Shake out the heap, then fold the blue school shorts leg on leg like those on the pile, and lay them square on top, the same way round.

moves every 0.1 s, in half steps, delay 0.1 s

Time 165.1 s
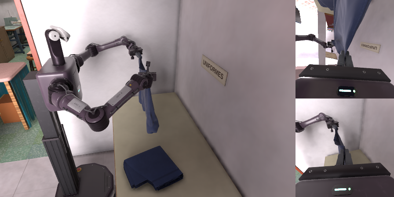C532 R497628541502520598600500498004e438634423 L483628618542520412590501543003e376622650

hold
hold
hold
B503500500
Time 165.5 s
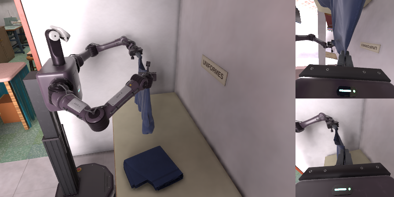C532 R497628541502520598600500498004e438634423 L483628618542520412590501543003e376622650

B512500500
B523500500
B531500501
B535499501
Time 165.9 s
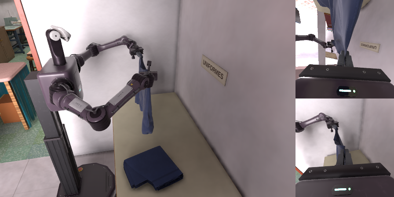C532 R502627542502520598600499498004e447634425 L488628619542520412590500543003e385622651

B534499500
B527500500
B517500500
hold
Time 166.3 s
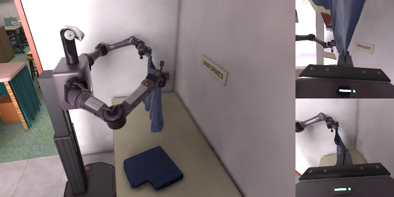C532 R518629545502520598600501498004e457634426 L504629621542520412590501543003e395622653

hold
hold
hold
hold
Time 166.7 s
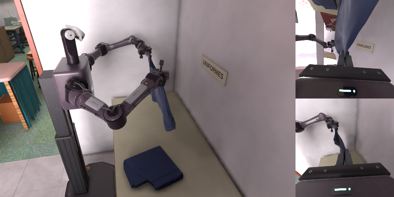C532 R516627545502520598600499498004e458634426 L502627621542520412590500543003e396622654

hold
hold
hold
hold
